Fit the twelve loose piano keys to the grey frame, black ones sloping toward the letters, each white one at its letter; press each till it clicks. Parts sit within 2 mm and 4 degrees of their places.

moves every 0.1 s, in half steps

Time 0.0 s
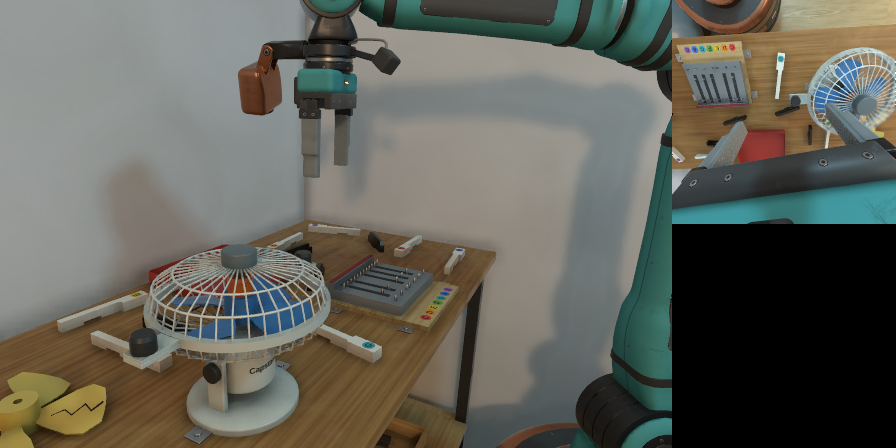C515 R494522411500600500468500405110

R503498500500500500460
R503498500500500500460
R503498503500500500460
R501502507500504500460
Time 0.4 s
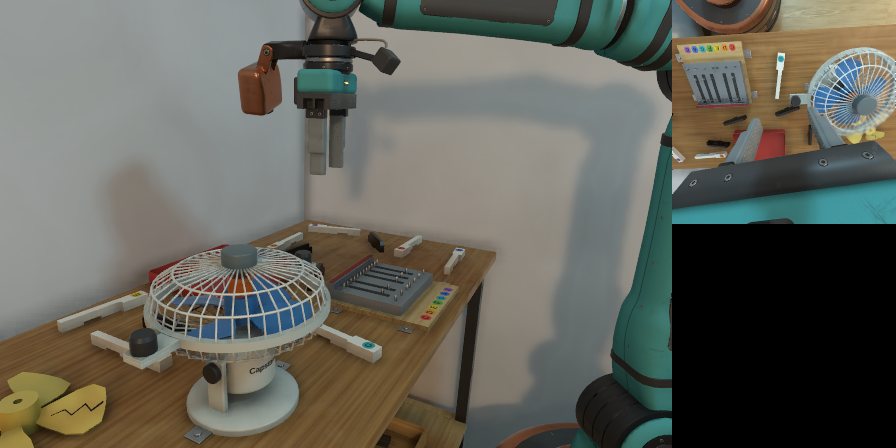C515 R494522411500600500468500405053

R501508516500510500464
R499520531500522500500
R498532551500534500500
R496546572500548500500
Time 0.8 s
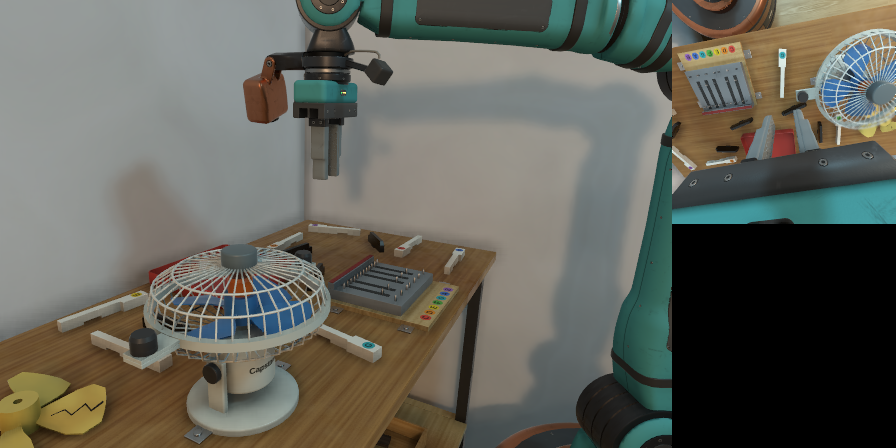C515 R493526417500600500455500411027

R494560590500560500500
R493572604501570501500
R491580614501576501500
R491586617501580501500
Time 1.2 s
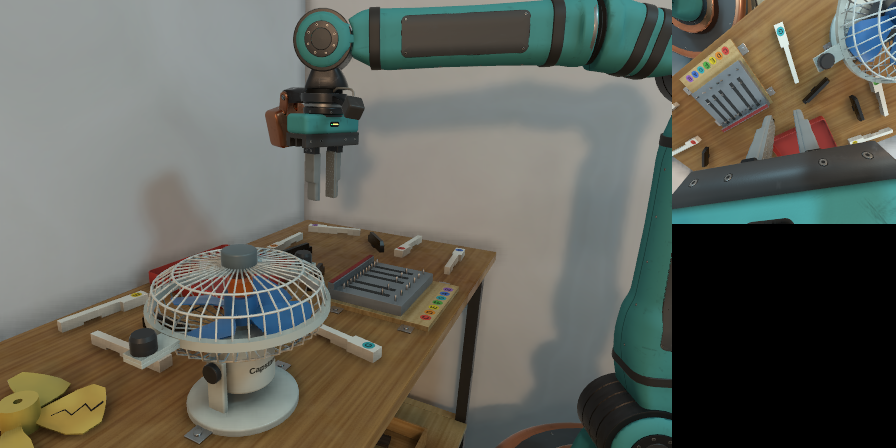C515 R492538434500600499424500436027

R490590618500580500500
R490594618501580499500
R490598621503580500500
R491598617503578500500
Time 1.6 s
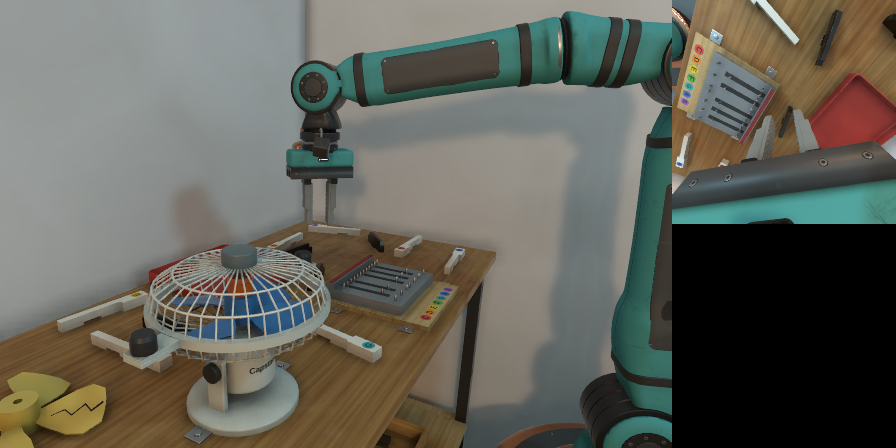C515 R490555454500600499403500477027

R493598613503576500500
R493592599503568500500
R493580583503556500500
R496564561503540500500
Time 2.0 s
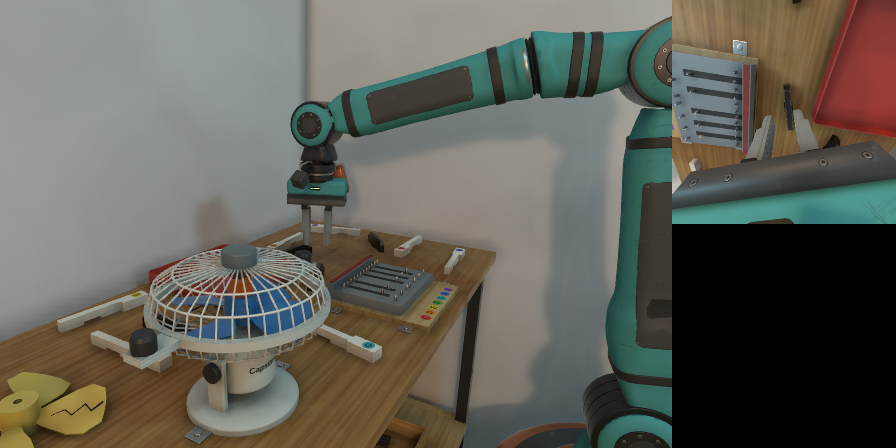C515 R488570470500600500401500515027

R498544540501526501500
R501528521500514500500
R500514508
hold
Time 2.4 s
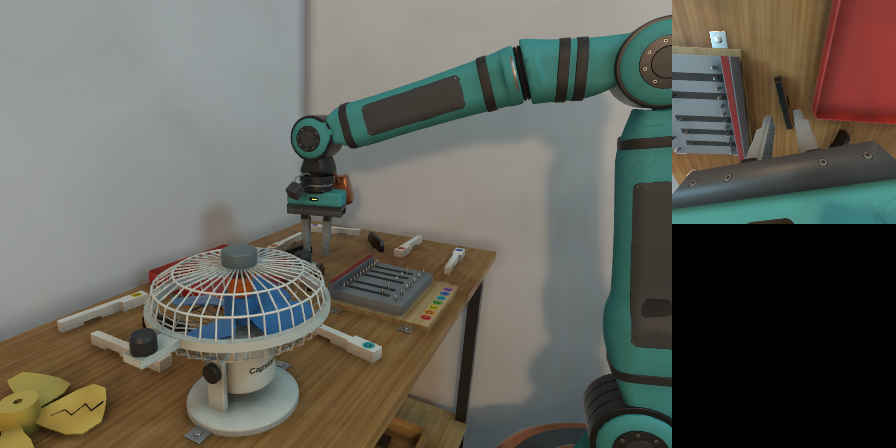C515 R488575474500600499403500523027

hold
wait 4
R504496499
hold
hold
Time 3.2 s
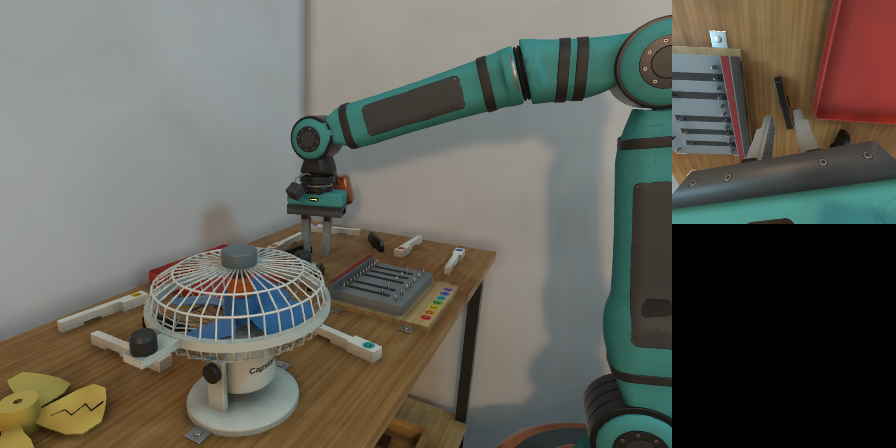C515 R488575474500600500403500523027

R501496499
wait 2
R500506500
R499516499500502500500
R499532499
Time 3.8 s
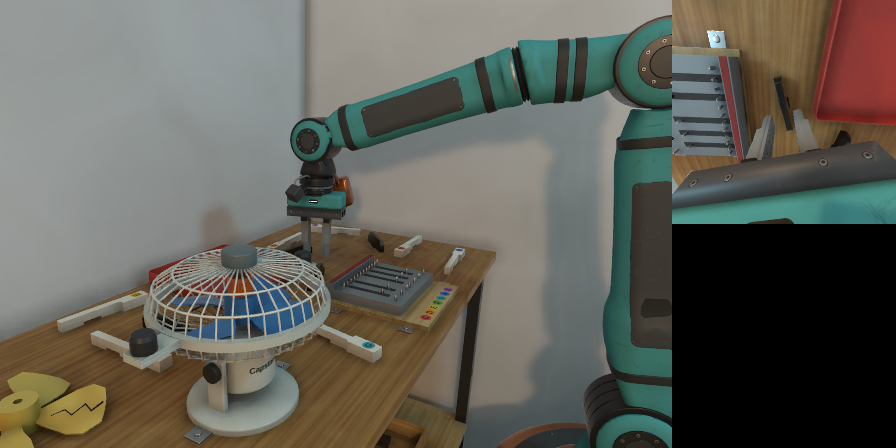C515 R488576474500600500403500524027

R499542499
R500548500
R501546499
R501538499
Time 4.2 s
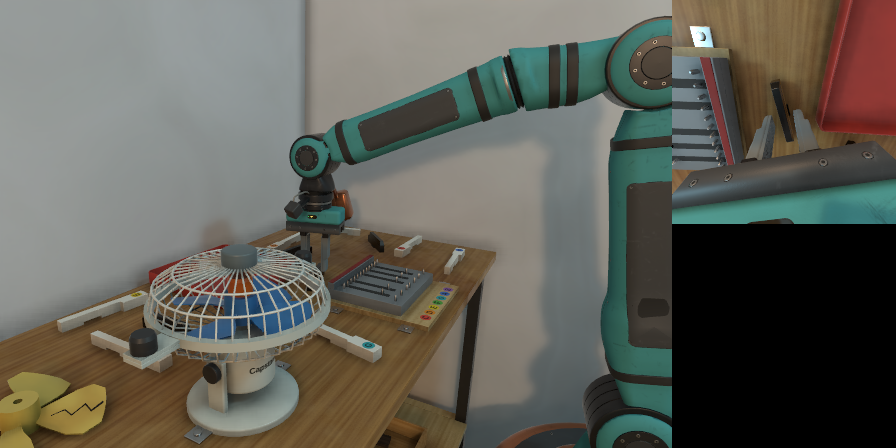C515 R488585474500600499403501524027

R501528499
R501518499501500501500
R501512499
hold
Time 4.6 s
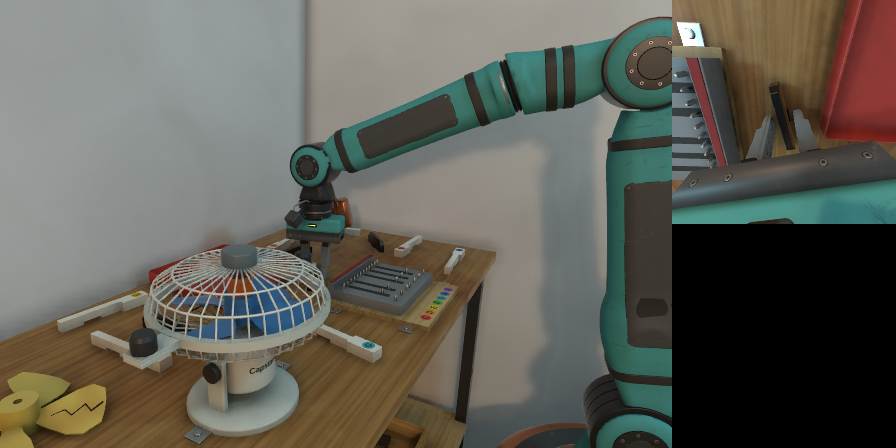C515 R488588473500600500403500524027

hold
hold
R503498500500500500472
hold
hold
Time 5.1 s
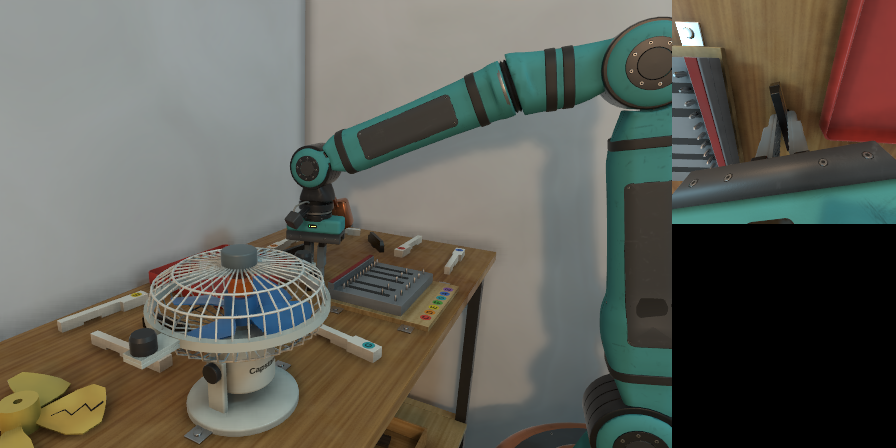C515 R488588473500600500403500524011

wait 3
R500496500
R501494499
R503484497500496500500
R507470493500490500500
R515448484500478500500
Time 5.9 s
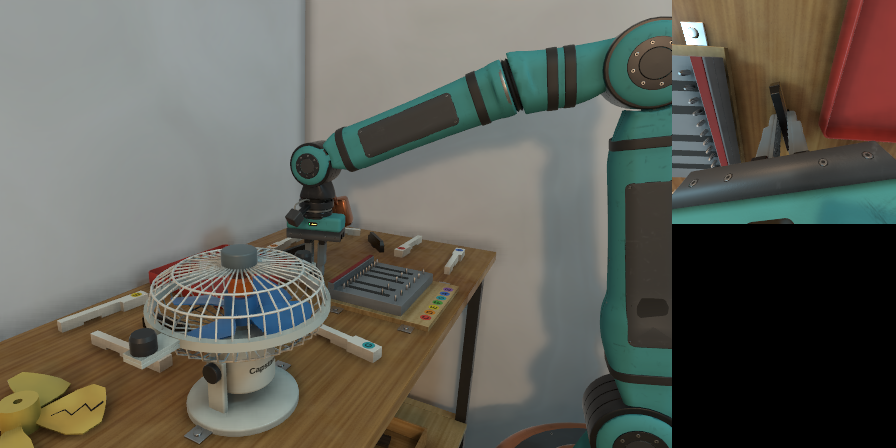C515 R488586473500600500402500522011

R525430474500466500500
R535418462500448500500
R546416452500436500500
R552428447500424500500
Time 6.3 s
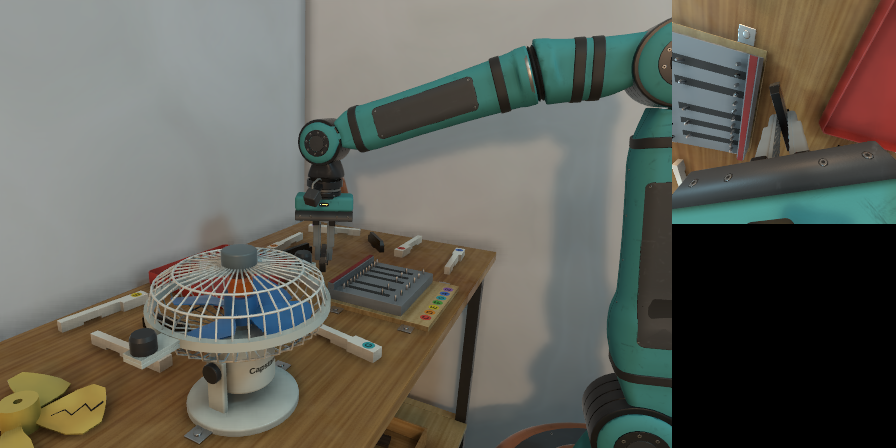C515 R493574468500600500400500496012

R554448444500420500500
R556470443500418500500
R556488440499418499500
R556498443499418499500
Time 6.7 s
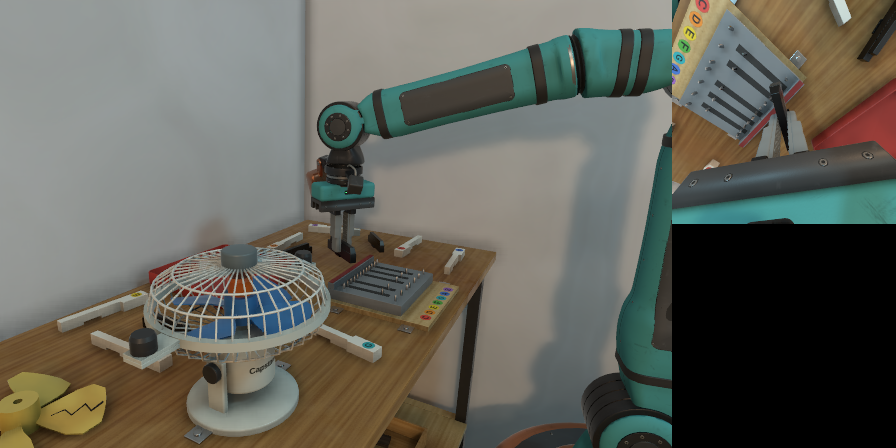C515 R502568458500600501413500451011

R553502445497422500500
R547506451499430501500
R541506459499442501500
R529508470500458500500
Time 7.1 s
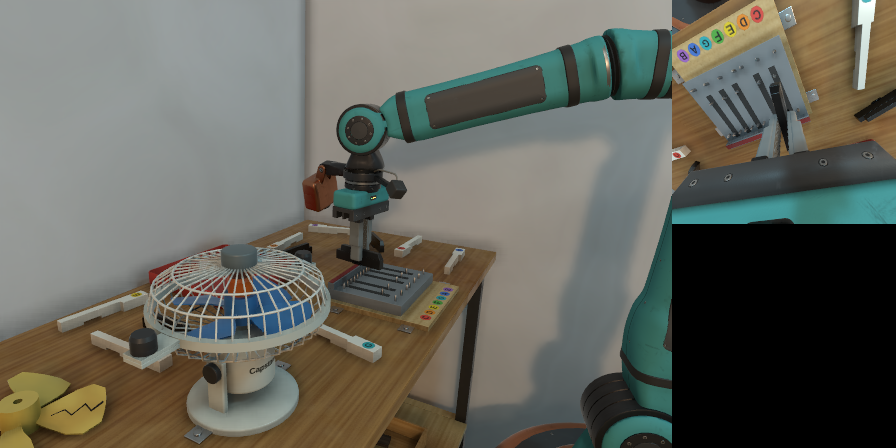C515 R510569450500600500441500419011

R521506481500472500500
R512504489
R506502495
R503500497500498500500
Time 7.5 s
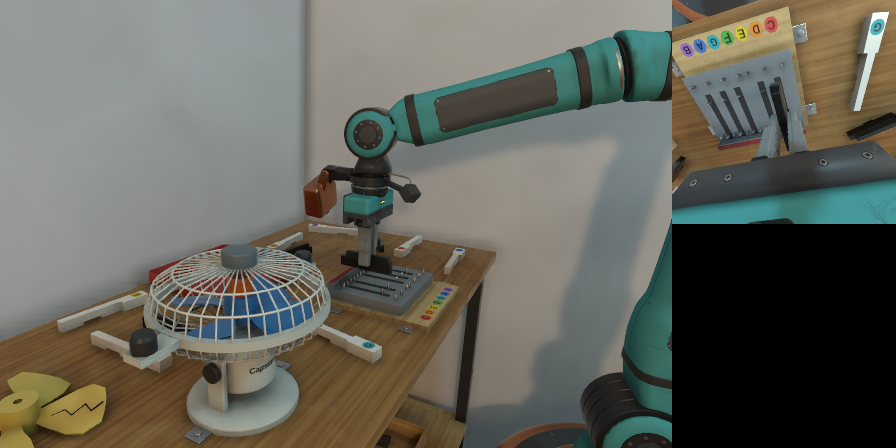C515 R512570447500600500451500413011

hold
hold
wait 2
R503508500
R504516499
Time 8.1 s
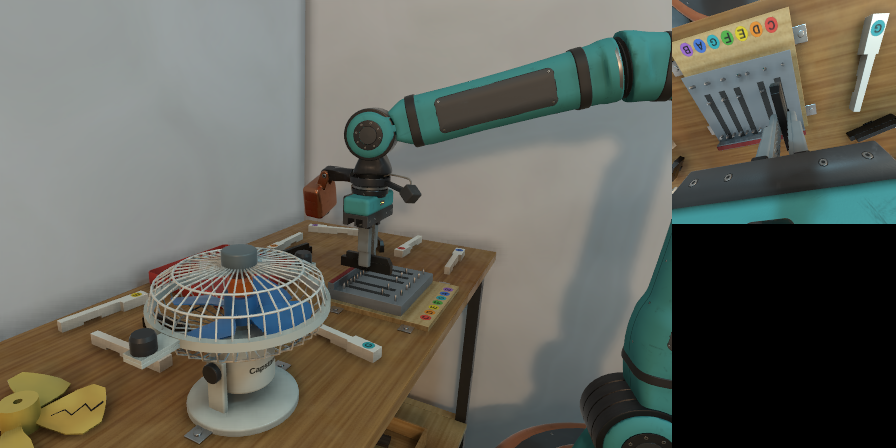C515 R512571447500600500452500413011

R504520499
R501520499
R501520499499498501500
R501522499
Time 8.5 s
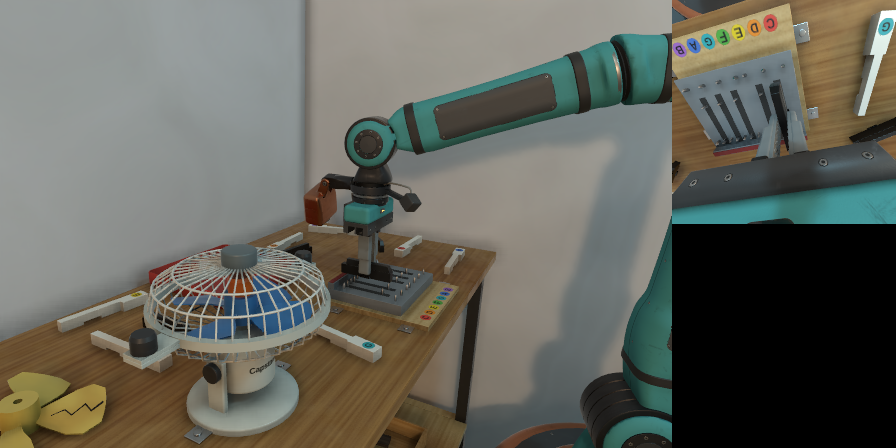C515 R512574447500600500452500412011

R503522500
R503522500
R501522501
R501520499
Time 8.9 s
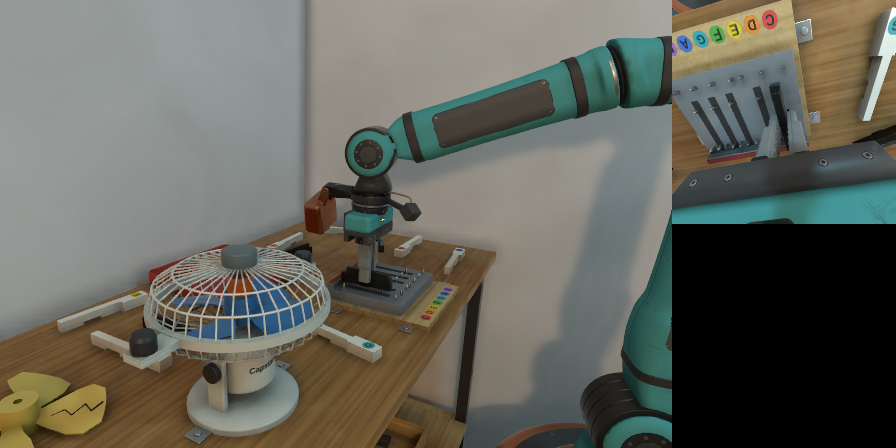C515 R513578447500600499452499412011

R500520500
R501520499
R501518499500500500500
R501518499
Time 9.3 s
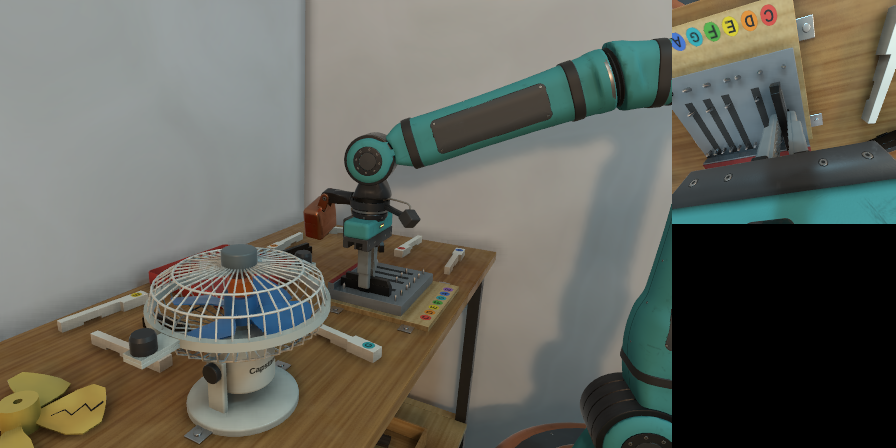C515 R512581447500600500452500412011

hold
hold
R503510497
R503502497
R503496497
R503492497
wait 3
R503492497500500500510
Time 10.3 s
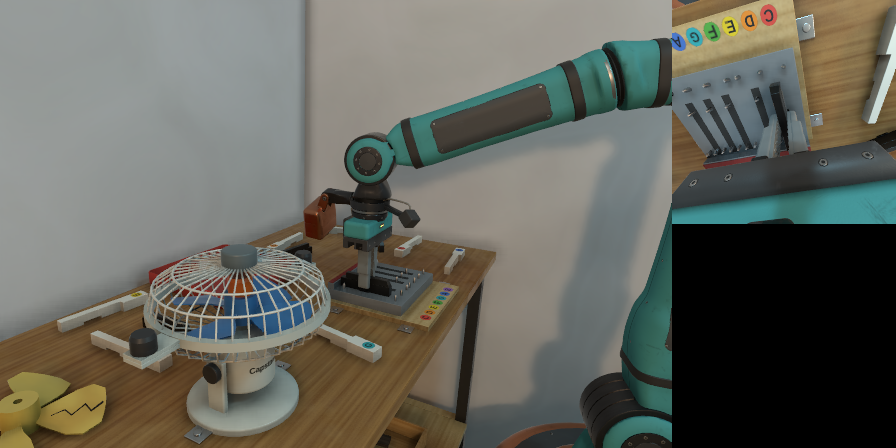C515 R512581447500600500452500412011

R503492497500500500506
hold
hold
R500498500
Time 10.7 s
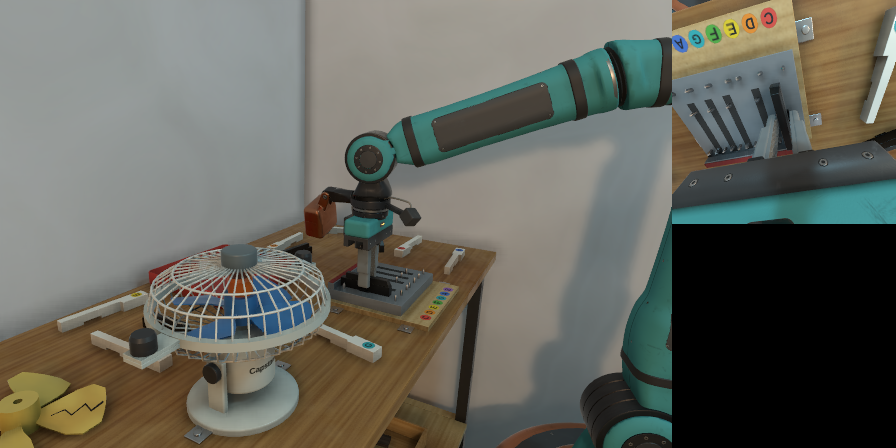C515 R513580447500600500452500412017

R500496500
R501488501
R503474500
R503452503500502500500
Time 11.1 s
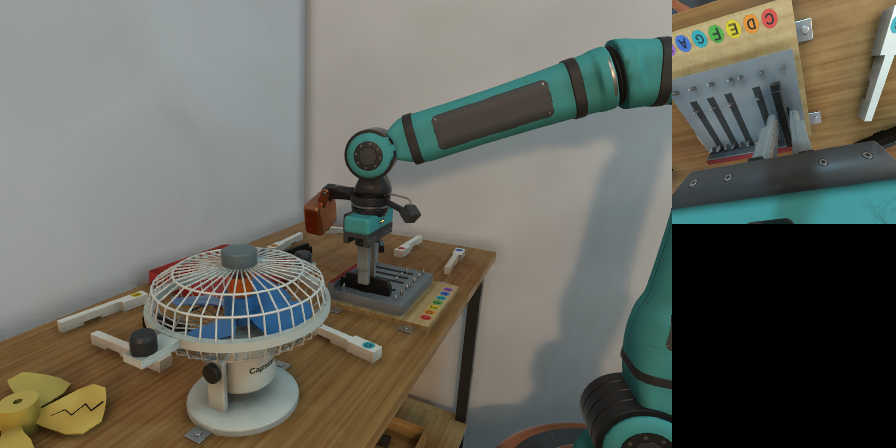C515 R513578447500600500452500412017

R504430510
R506418530500508500500
R509420557500516500500
R514440588500524500500
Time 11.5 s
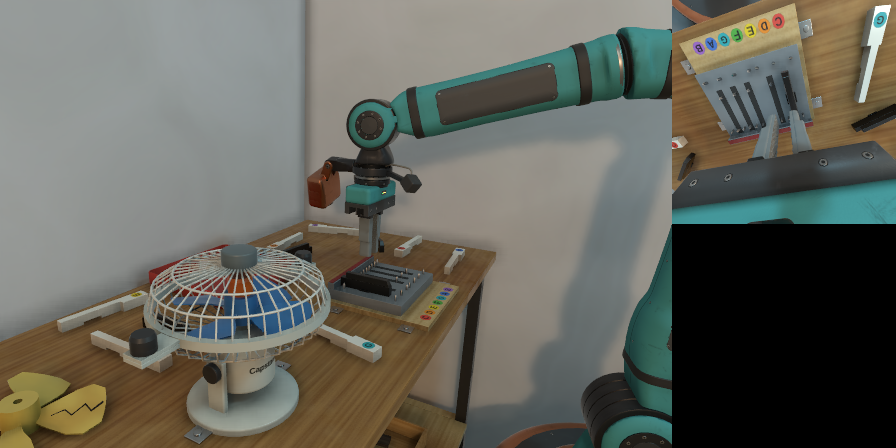C515 R513565453500600500447500415017

R517466621500532500500
R521490647500540500511
R525506665501544499500
R526514672501546499500
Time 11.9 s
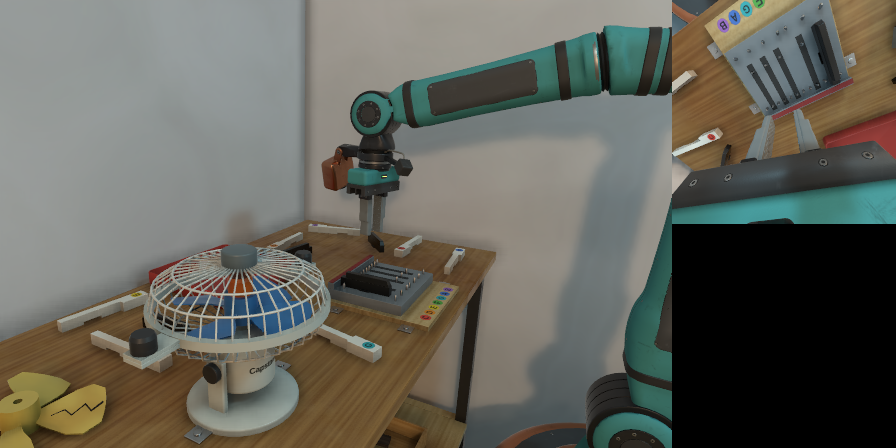C515 R517563477500600499429499429028

R526516675501548499500
R526518675503548500500
R527518677503548500500
R527518671503546500500
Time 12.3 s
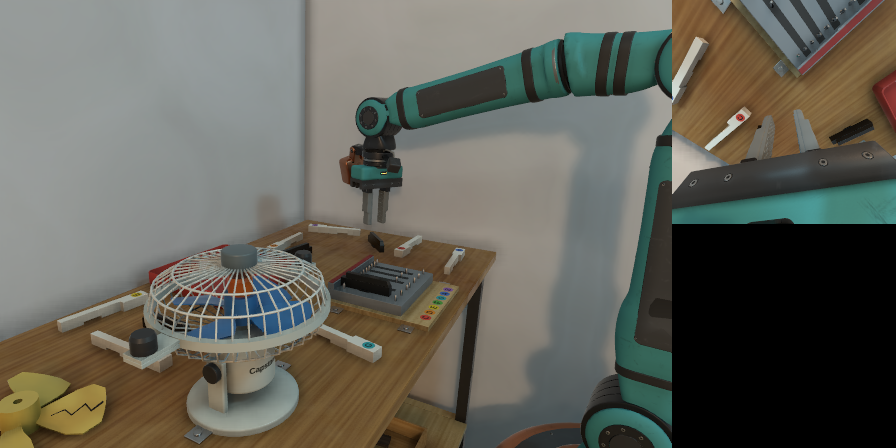C515 R521566506499600499413499451028

R526520667501544499500
R523526648503540497500
R519532624503534497500
R514532588504524499500
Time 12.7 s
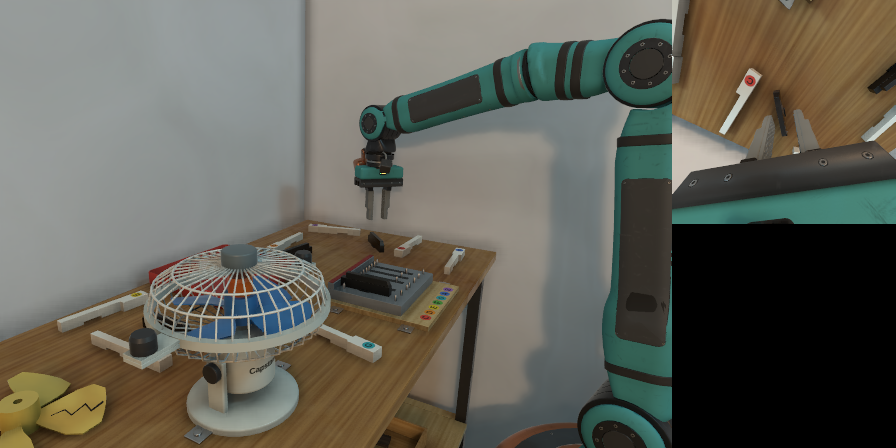C515 R524571530500600499404500472028

R509530554503514500500
R505524526503508500500
hold
R501506501
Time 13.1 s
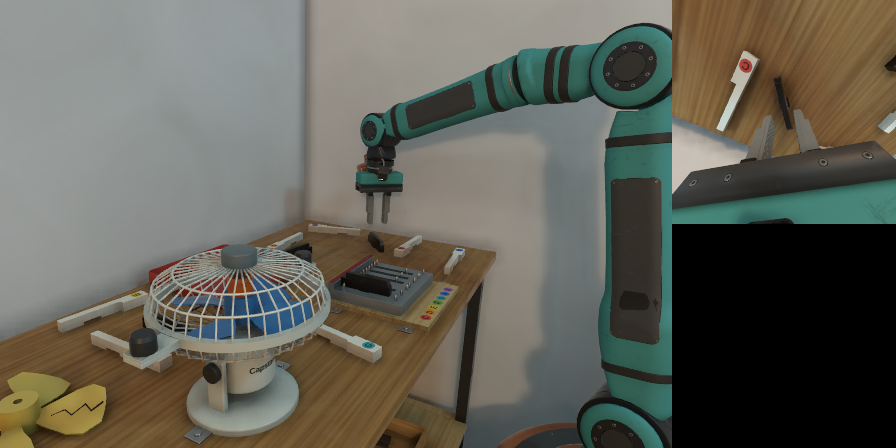C515 R525575535500600500403500477028

hold
R501500499500500500500
hold
hold
hold
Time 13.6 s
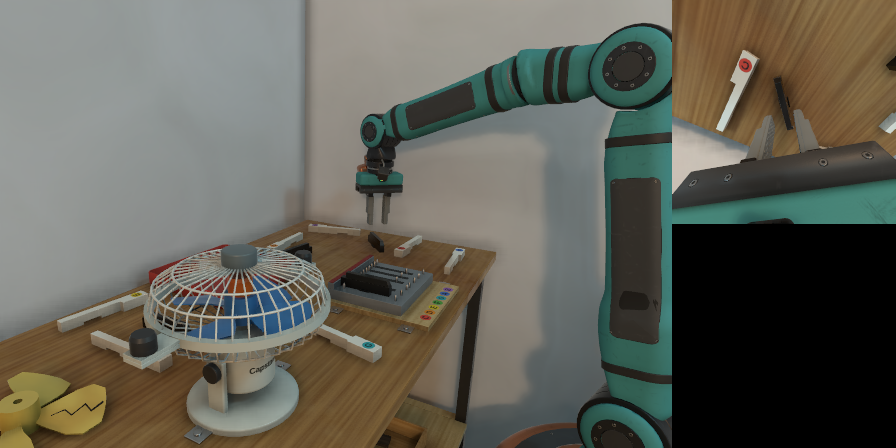C515 R525575536500600500403500477028

R500506497
R499516499
R499530499
R499542499
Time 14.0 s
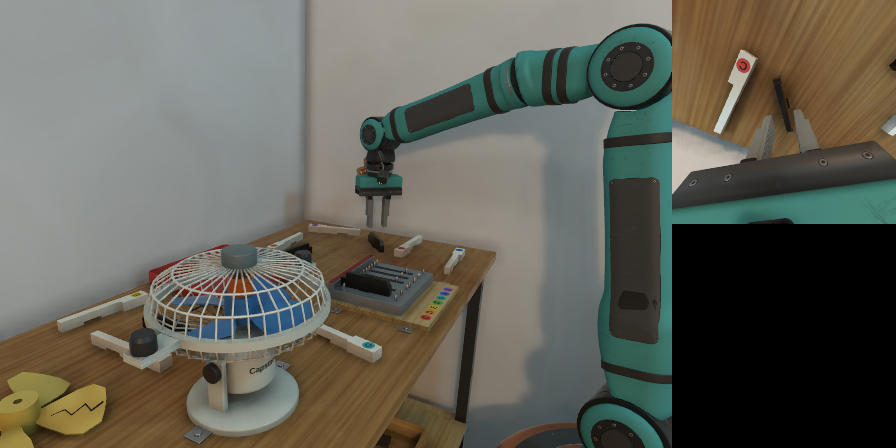C515 R525578536500600500403500477028

R500546497
R500546497
R501538499
R503530497
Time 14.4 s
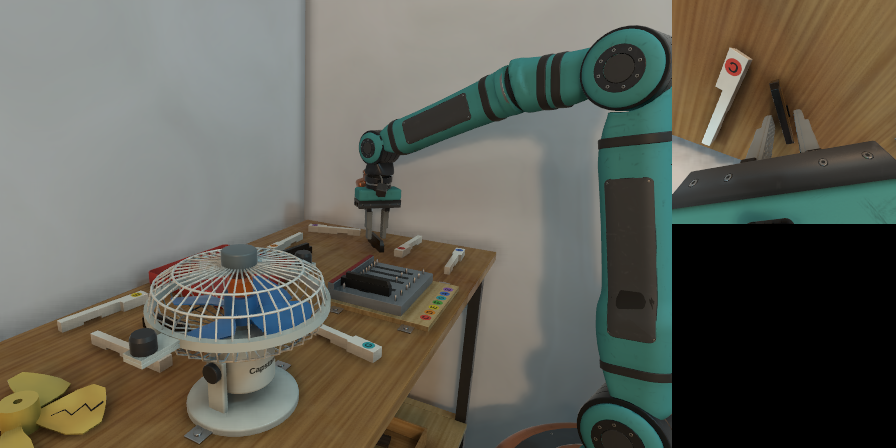C515 R524586536500600500403500477028

R501518499
R500510497
R500504497
hold
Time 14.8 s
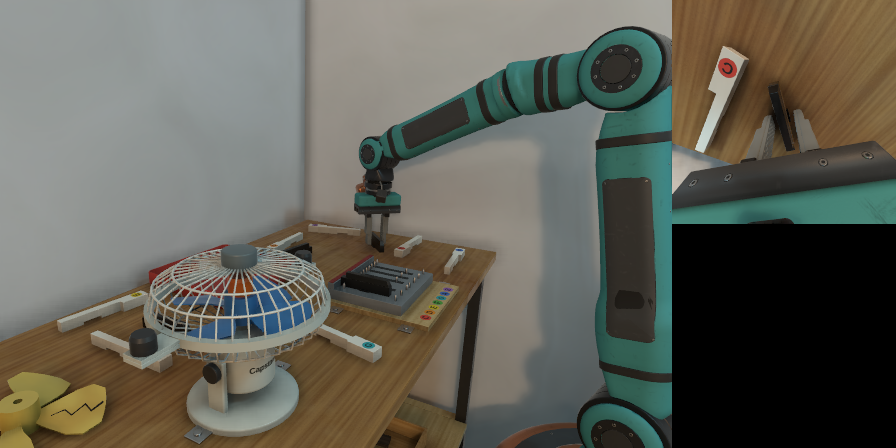C515 R524589536500600500403500477028

hold
R501498499500500500472
hold
hold
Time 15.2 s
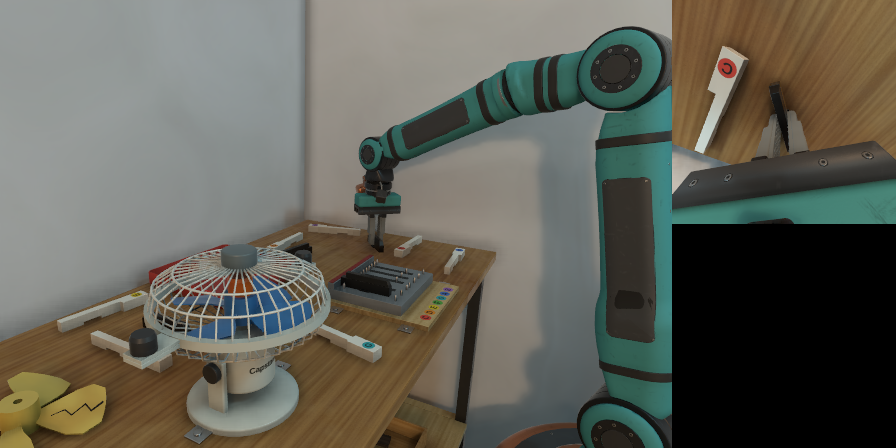C515 R524589536500600500403500477011

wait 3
R500496497
R502494496
R500486492500498500500
R501476483500494500500
R497462462500488500500
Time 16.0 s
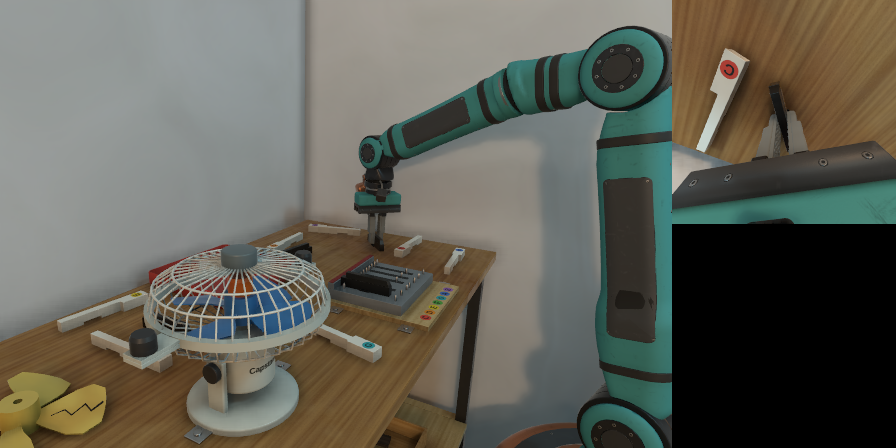C515 R524587535500600500403500476011

R495452436500482500500
R491442405500474500500
R489436379500466500500
R487434359500460500500
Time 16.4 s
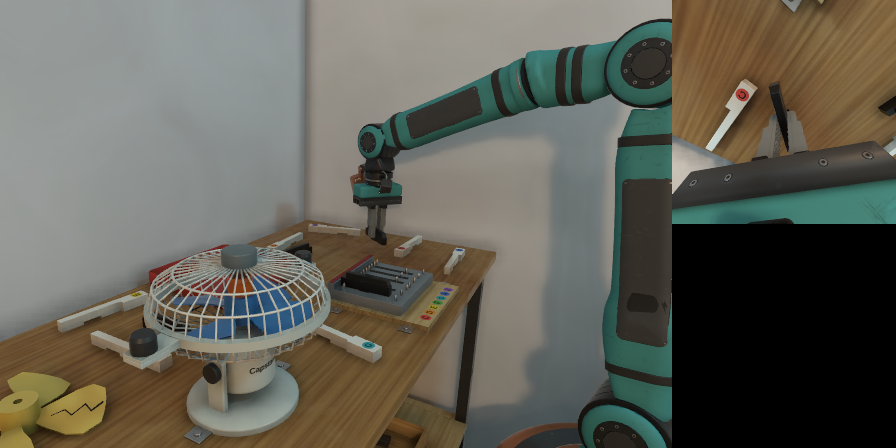C515 R523579521500600500407500463011

R485438348499456501500
R486446341499454501500
R485456337499454501500
R485470334499454501500
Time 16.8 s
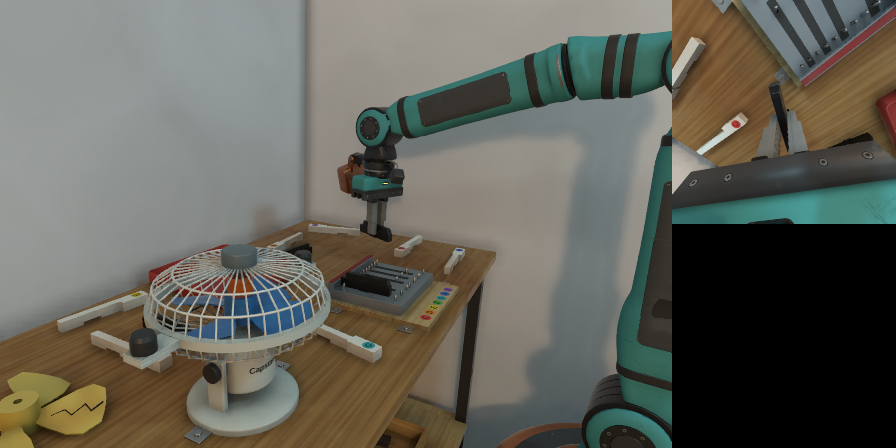C515 R520570496500600501420501440011

R485484334497452500500
R484498338497454500500
R486506347497456500500
R487514368499462501500
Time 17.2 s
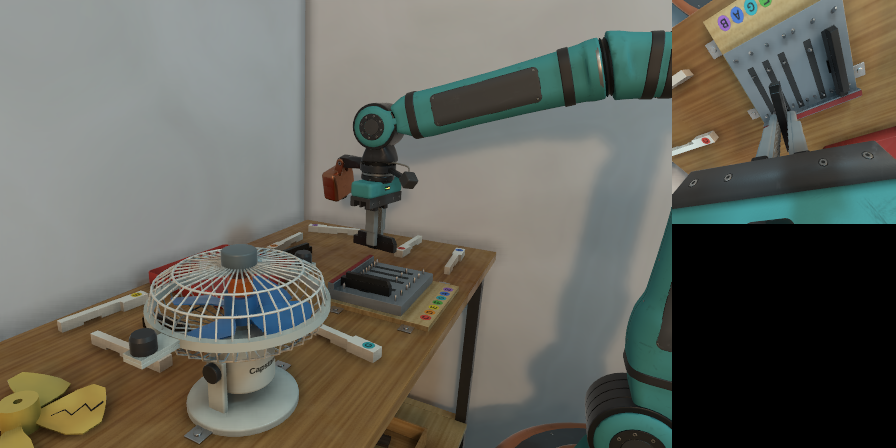C515 R517569469500600501439501421011

R491520394499470501500
R493520428497480500500
R497518456497488500500
R499512479
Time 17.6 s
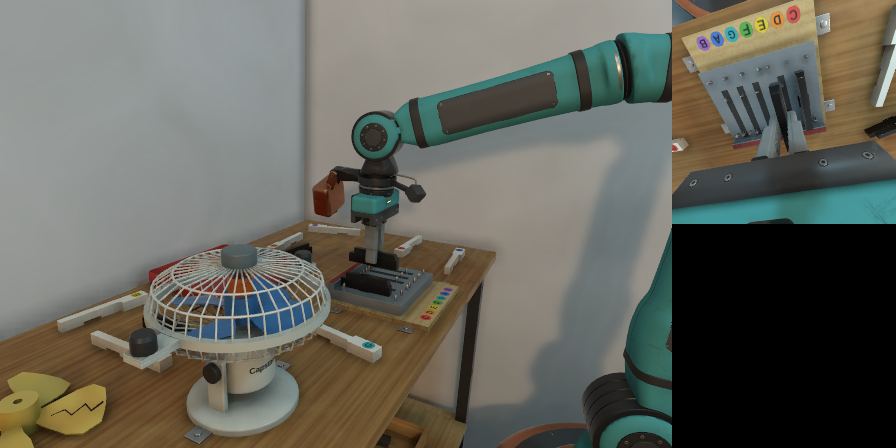C515 R516572455500600500451500413011

R500506492
hold
R501500499
hold
hold
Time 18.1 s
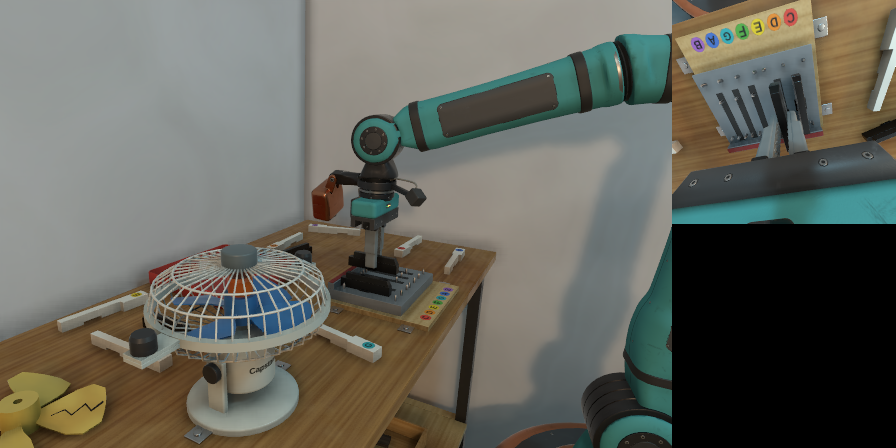C515 R516573454500600500451500413011

hold
R501504499
R500510500
R500518500
R501522499
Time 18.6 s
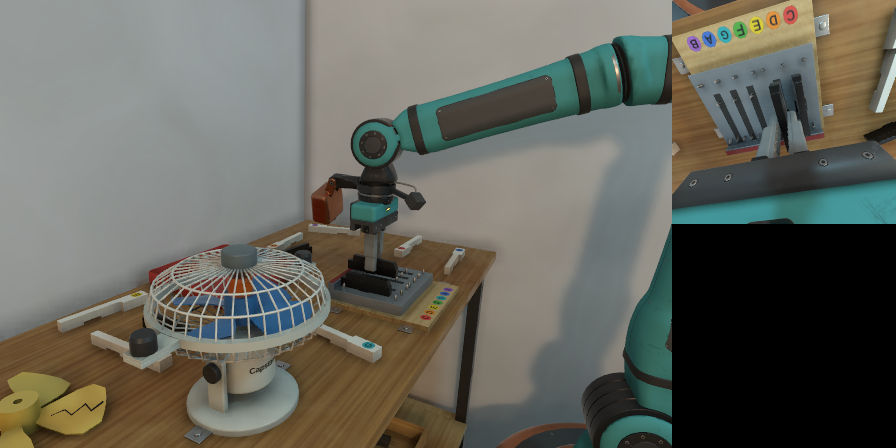C515 R516575454500600500451500413011

R501524499
R501522499
R500520500
R501520499
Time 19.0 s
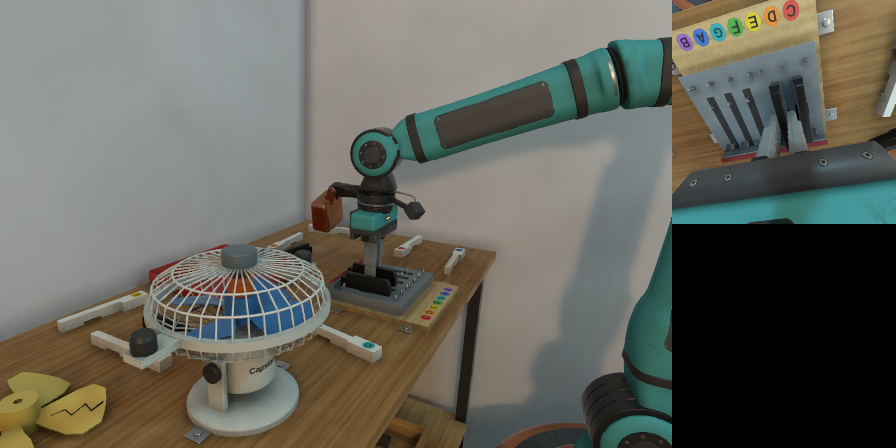C515 R516579454500600500451500413011

R503520500
R501522499
R501518499
R501518499
hold
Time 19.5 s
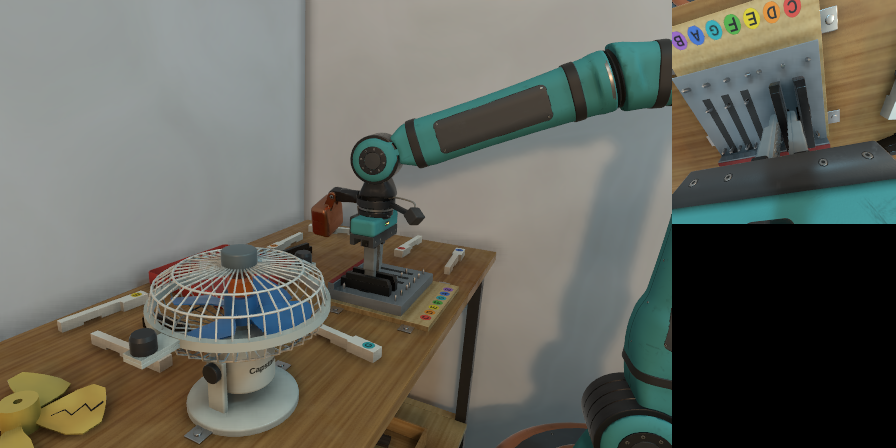C515 R516581454500600500451500413011

hold
R501510499
R501502499
R501498499
R501492499
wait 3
R501492499500500500510
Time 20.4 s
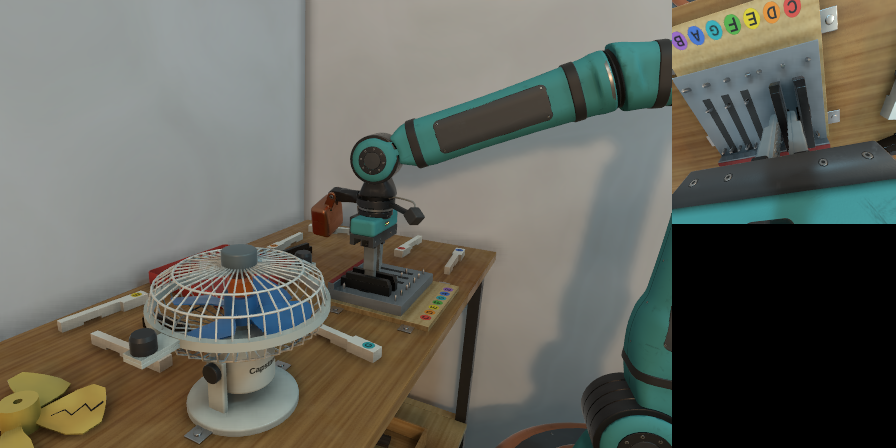C515 R516581454500600500451500413013

R501492499500500500506
hold
hold
hold
R501496499
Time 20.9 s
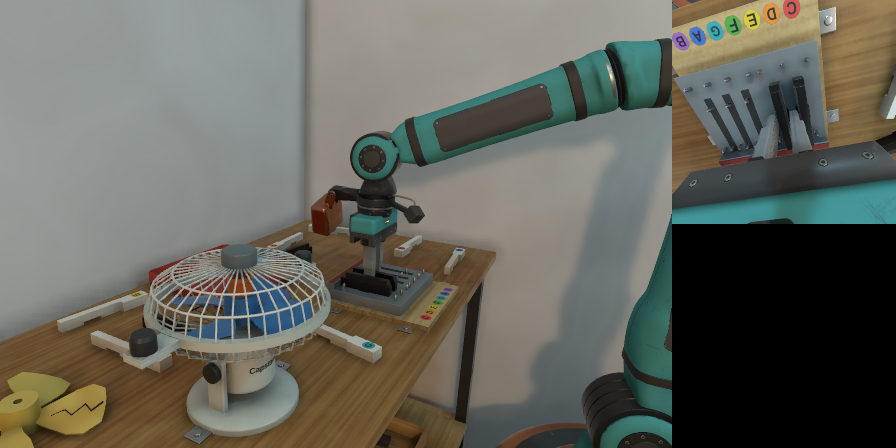C515 R516581454500600500451500413017

R501488499
R501474499
R501454501
R498430504500504500500
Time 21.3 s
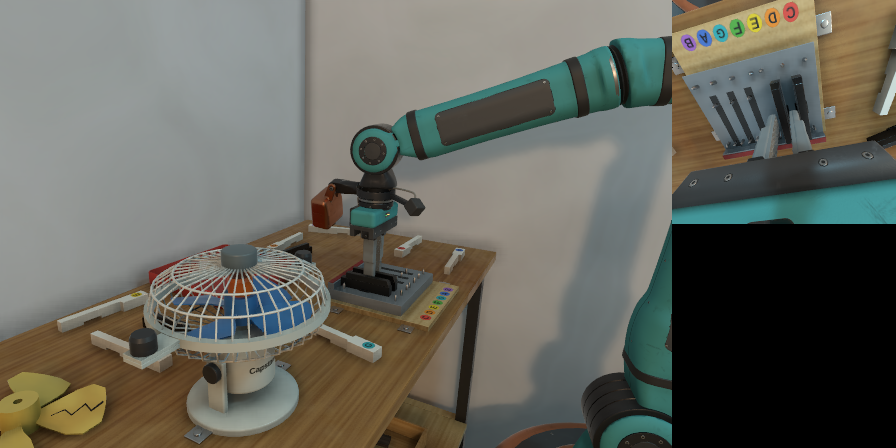C515 R516576454500600500451500413017

R492416515500512500500
R480416529500526500500
R467434547500542500500
R452462566500558500500
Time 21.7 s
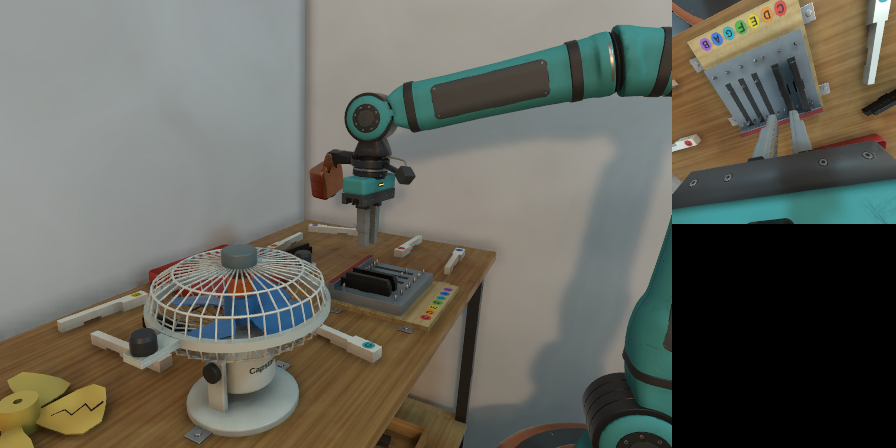C515 R512563459500600500438500422017

R443486580500570500511
R437502591500578500500
R436510595501582499500
R434514597501584499500
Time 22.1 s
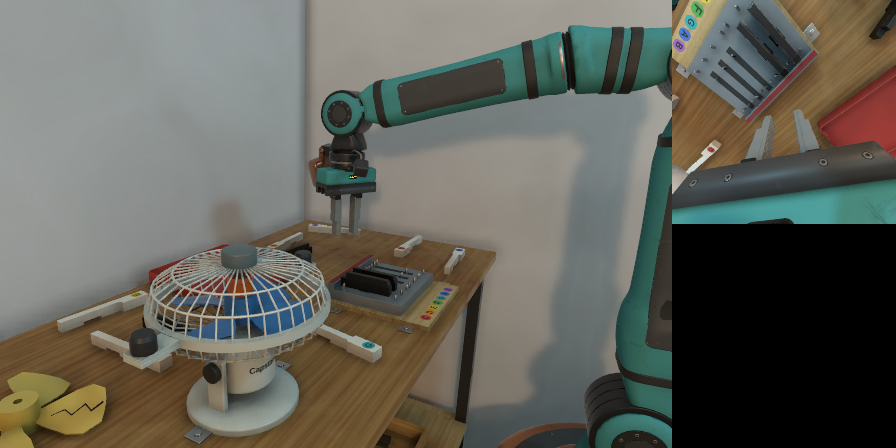C515 R501564474500600499410500457028

R433514598503584500500
R433514598501584501500
R433514598501584501500
R433514595500584500500
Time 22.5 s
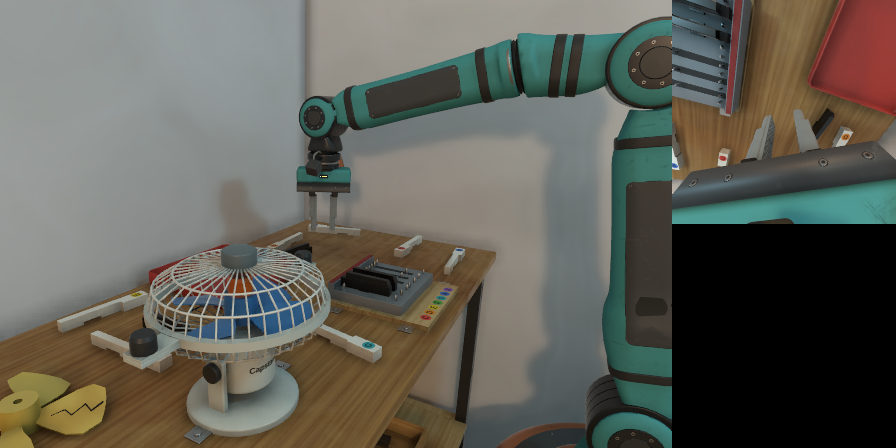C515 R489566490500600499400500505028

R434516594501584499500
R436518590501580499500
R443522580503570500500
R455526566501558501500
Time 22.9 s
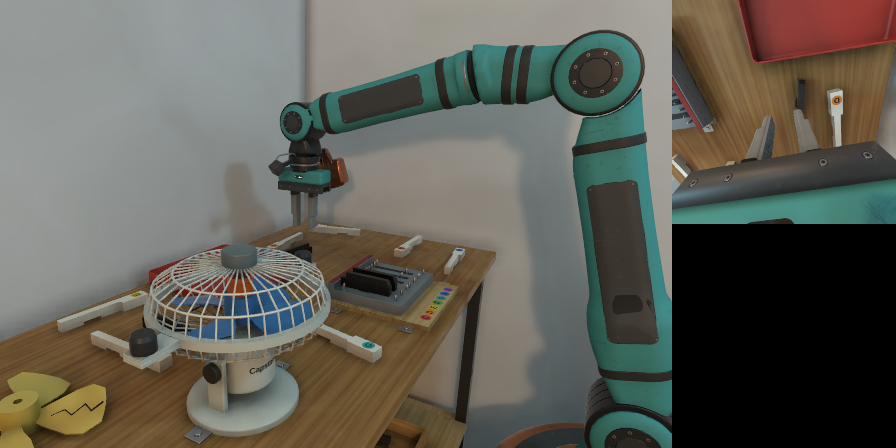C515 R479570505500600500412500548028

R469528546501542501500
R482528528500526500500
R491522514
R496514504500506500500
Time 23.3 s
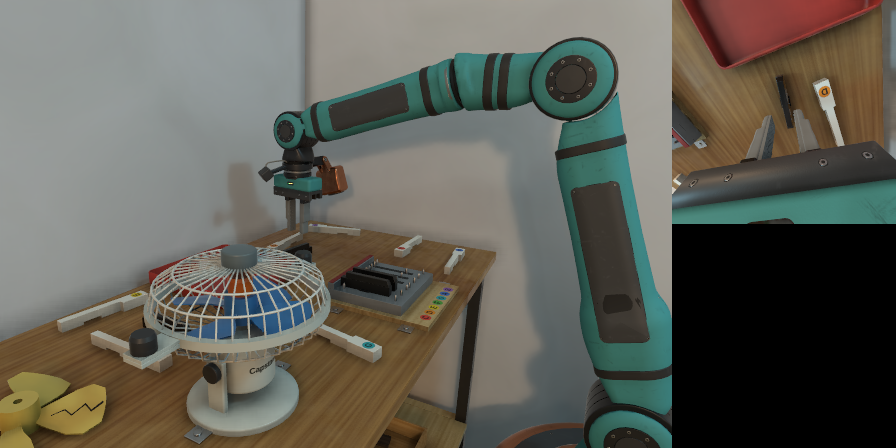C515 R475575510500600500421501561028

R500506500501502501500
hold
hold
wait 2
R499506499
